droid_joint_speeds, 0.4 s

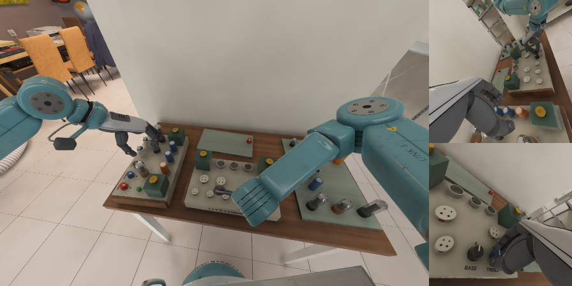R joints 92 25 -117 137 55 -110 158, 326 -165 73, -5 -4 -100, 73 -68 -1, 15, tips 16 30 124, 21 59 126, 4 61 125. L joints 70 53 -53 114 88 -74 -11, 460 175 215, 1 1 -100, -43 90 0, 45, tips 15 -17 124, 21 -77 125, 4 -77 125. Torso joints 314. Base. Head -6 47. Camera 145 -9 550, 68 -7 -73, -11 -99 0

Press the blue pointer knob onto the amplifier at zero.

[-0.02, -0.02, -0.01, -0.02, -0.01, -0.01, 0.00, 1.00, -0.001, 0.030, -0.015, 0.000, -0.018, -0.009, 0.002, -0.014, -0.005, 0.00, 0.00, 0.00, 0.00, 0.00, 0.00, 0.00, 0.53, 0.000, 0.000, 0.000, 0.000, 0.000, 0.000, 0.000, 0.000, 0.000, 0.000, 0.000, 0.000, 0.000, 0.00, 0.00]
